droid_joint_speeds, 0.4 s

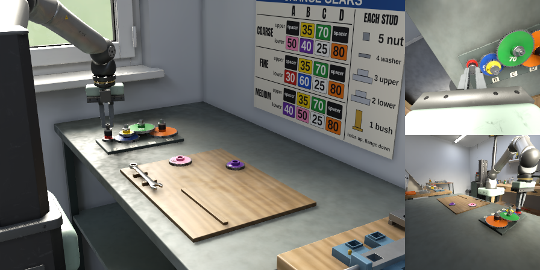R joints 17 50 -33 81 30 58 140, 525 -367 71, 0 0 -100, -29 -96 0, 13. Torso joints 511. Base. Camera -875 54 506, 84 -45 -32, -48 -88 -1

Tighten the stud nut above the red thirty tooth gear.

[-0.01, 0.01, -0.02, 0.00, 0.02, 0.01, 0.13, 0.75, 0.000, 0.000, 0.000, 0.000]
